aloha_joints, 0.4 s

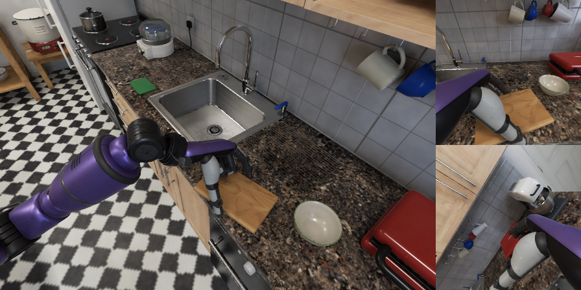R joints 24 16 -16 142 17 -83 115, 707 -133 355, 52 84 -12, 78 -53 -32, 168, tips 26 -18 216, 37 182 218, 7 183 219, -22 184 213, -49 181 180. L joints 15 40 0 115 48 -71 44, 762 433 65, 16 -52 -84, -96 -26 -2, 105, tips 26 12 218, 26 -159 219, 11 -79 109, -17 -75 98, -39 -73 89. Torso joints 527. Camera 470 155 693, 42 54 -73, 80 -60 1
[0.257, 0.689, -0.005, 1.999, 0.831, -1.247, 0.773, 0.62, 0.026, 0.012, 0.218, 0.026, -0.159, 0.219, 0.011, -0.079, 0.109, -0.017, -0.075, 0.098, -0.039, -0.073, 0.089, 0.427, 0.271, -0.282, 2.478, 0.291, -1.448, 2.012, 1.00, 0.026, -0.018, 0.216, 0.037, 0.182, 0.218, 0.007, 0.183, 0.219, -0.022, 0.184, 0.213, -0.049, 0.181, 0.180, 0.527]

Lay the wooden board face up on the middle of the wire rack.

[0.319, 0.679, -0.035, 1.936, 0.836, -1.246, 0.753, 0.53, 0.027, -0.015, 0.223, 0.028, -0.131, 0.220, 0.011, -0.078, 0.110, -0.018, -0.075, 0.098, -0.037, -0.072, 0.090, 0.427, 0.271, -0.281, 2.477, 0.292, -1.447, 2.012, 1.00, 0.026, -0.018, 0.216, 0.037, 0.182, 0.218, 0.007, 0.183, 0.219, -0.022, 0.184, 0.213, -0.049, 0.181, 0.180, 0.528]
